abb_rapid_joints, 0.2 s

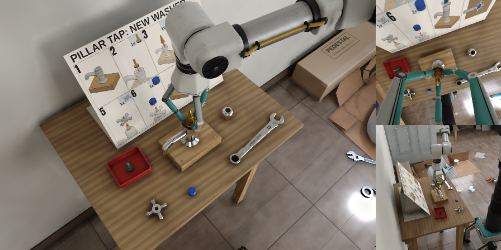R joints 82 36 -94 113 80 -85 -146, 523 -85 975, 0 0 -100, -73 -69 0, 28, tips 0 -20 200, 18 10 200, -17 10 199. Torso joints 468. Base. Camera 177 175 1633, 43 -31 -85, -59 -81 0
MoveAbsJ [82.1,36.2,-94.3,112.8,80.4,-84.5,-146.1], vmax, fine, tool0;
g_MoveTo 27.7;
Set_thumb [0.0,-20.3,199.7];
Set_index [17.5,10.1,199.6];
Set_middle [-17.3,10.4,199.2];
Set_torso [468.2];
Set_base [0.0,0.0,0.0];

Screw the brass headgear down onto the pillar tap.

MoveAbsJ [82.1,36.2,-94.3,112.8,80.4,-84.5,-145.5], vmax, fine, tool0;
g_MoveTo 21.3;
Set_thumb [0.0,-16.3,199.7];
Set_index [13.6,7.6,199.6];
Set_middle [-14.3,8.9,199.2];
Set_base [-0.1,0.0,0.0];
